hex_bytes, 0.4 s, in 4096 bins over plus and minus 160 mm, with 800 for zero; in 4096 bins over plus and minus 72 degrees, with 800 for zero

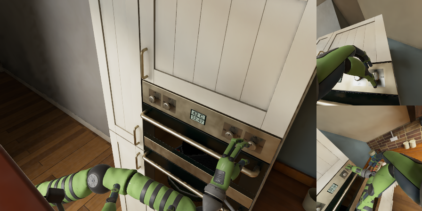R -33 474 288, 40 43 81, 90 0 -44, 118, tips 15 -28 141, 23 110 144, 6 110 144. L 292 570 510, 74 9 67, 19 93 -33, 49, tips 15 -9 146, 23 -73 143, 6 -73 144. Camera 2107, 1 59 81, 100 -1 0

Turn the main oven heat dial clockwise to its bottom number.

8008007FF8008008000008008008008008008008008008007D47D59778057F47F1966800800800800800800800800800
